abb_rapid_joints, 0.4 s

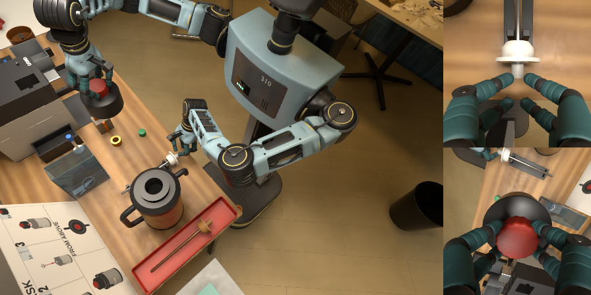R joints 111 52 -85 91 -76 112 -159, 475 -269 402, -1 -1 -100, 93 36 -1, 32, tips 19 -24 130, 19 24 130, -19 25 130, -19 -25 130. L joints 78 -13 -113 94 -121 79 25, 316 -126 56, 31 0 -95, -1 -100 -1, 11, tips 18 16 129, 19 -12 128, -19 -12 129, -19 12 128. Torso joints 706. Base. Camera 587 303 976, -38 -32 -87, -74 66 8
T_ROB_R: MoveAbsJ [111.3,51.8,-84.8,90.7,-75.9,112.1,-159.2], vmax, fine, tool0;
T_ROB_R: g_MoveTo 31.7;
T_ROB_R: Set_thumb [18.7,-23.9,130.4];
T_ROB_R: Set_index [18.6,24.0,130.5];
T_ROB_R: Set_middle [-18.6,24.7,130.2];
T_ROB_R: Set_ring [-18.6,-24.6,130.3];
T_ROB_L: MoveAbsJ [77.9,-12.5,-112.5,94.2,-121.1,78.9,25.3], vmax, fine, tool0;
T_ROB_L: g_MoveTo 11.2;
T_ROB_L: Set_thumb [18.2,15.7,129.4];
T_ROB_L: Set_index [18.6,-11.7,128.4];
T_ROB_L: Set_middle [-18.6,-12.3,128.7];
T_ROB_L: Set_ring [-18.6,12.0,128.3];
Set_torso [706.0];
Set_base [0.0,0.0,0.0];

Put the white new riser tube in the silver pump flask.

T_ROB_R: MoveAbsJ [111.4,51.7,-84.8,90.7,-75.8,112.1,-159.1], vmax, fine, tool0;
T_ROB_R: g_MoveTo 16.3;
T_ROB_R: Set_thumb [17.4,1.3,120.5];
T_ROB_R: Set_index [24.6,-16.0,107.5];
T_ROB_R: Set_middle [-12.6,-16.3,106.2];
T_ROB_R: Set_ring [-12.6,16.4,105.3];
T_ROB_L: MoveAbsJ [75.7,-13.0,-114.9,90.7,-122.9,76.1,24.4], vmax, fine, tool0;
T_ROB_L: g_MoveTo 14.5;
T_ROB_L: Set_thumb [18.1,15.7,130.8];
T_ROB_L: Set_index [18.6,-14.4,131.1];
T_ROB_L: Set_middle [-18.6,-14.5,131.1];
T_ROB_L: Set_ring [-18.6,15.7,130.7];
Set_base [-0.1,0.0,0.0];
